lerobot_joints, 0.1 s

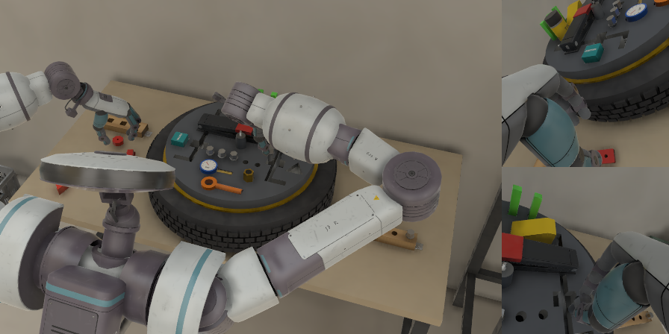R joints 152 49 -99 125 73 -98 103, 676 -170 246, 0 -1 -100, 87 -50 0, 3, tips 21 42 153, 24 75 155, 9 55 79. L joints 138 77 -93 120 100 -58 -9, 651 296 170, 0 0 -100, -64 77 0, 50, tips 22 -22 153, 30 -93 154, 6 -93 154. Torso joints 260. Base. Camera -501 -511 1359, 68 23 -70, 32 -95 0
{"right_j1.pos": 152.2, "right_j2.pos": 48.6, "right_j3.pos": -99.5, "right_j4.pos": 125.1, "right_j5.pos": 72.8, "right_j6.pos": -98.0, "right_j7.pos": 102.8, "right_grip.pos": 2, "right_thumb_x.pos": 21.1, "right_thumb_y.pos": 41.7, "right_thumb_z.pos": 153.2, "right_index_x.pos": 24.3, "right_index_y.pos": 74.8, "right_index_z.pos": 155.1, "right_middle_x.pos": 8.6, "right_middle_y.pos": 54.8, "right_middle_z.pos": 78.9, "left_j1.pos": 137.7, "left_j2.pos": 77.0, "left_j3.pos": -93.4, "left_j4.pos": 119.5, "left_j5.pos": 100.4, "left_j6.pos": -58.1, "left_j7.pos": -8.6, "left_grip.pos": 42, "left_thumb_x.pos": 21.5, "left_thumb_y.pos": -22.1, "left_thumb_z.pos": 152.9, "left_index_x.pos": 30.1, "left_index_y.pos": -93.0, "left_index_z.pos": 154.2, "left_middle_x.pos": 6.2, "left_middle_y.pos": -93.0, "left_middle_z.pos": 154.1, "t1.pos": 260.5, "forward.pos": 0.0, "left.pos": 0.0, "turn_left.pos": 0.0}

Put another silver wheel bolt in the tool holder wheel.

{"right_j1.pos": 151.7, "right_j2.pos": 42.0, "right_j3.pos": -98.6, "right_j4.pos": 123.1, "right_j5.pos": 74.4, "right_j6.pos": -99.1, "right_j7.pos": 107.3, "right_grip.pos": 0, "right_thumb_x.pos": 23.9, "right_thumb_y.pos": 58.5, "right_thumb_z.pos": 148.2, "right_index_x.pos": 26.6, "right_index_y.pos": 59.1, "right_index_z.pos": 150.1, "right_middle_x.pos": 8.6, "right_middle_y.pos": 54.8, "right_middle_z.pos": 78.8, "left_j1.pos": 136.6, "left_j2.pos": 83.6, "left_j3.pos": -94.1, "left_j4.pos": 121.5, "left_j5.pos": 101.3, "left_j6.pos": -57.6, "left_j7.pos": -12.4, "left_grip.pos": 43, "left_thumb_x.pos": 21.7, "left_thumb_y.pos": -21.7, "left_thumb_z.pos": 152.7, "left_index_x.pos": 30.1, "left_index_y.pos": -92.8, "left_index_z.pos": 154.2, "left_middle_x.pos": 6.1, "left_middle_y.pos": -93.1, "left_middle_z.pos": 154.0, "t1.pos": 259.7, "forward.pos": -0.1, "left.pos": 0.0, "turn_left.pos": 0.0}
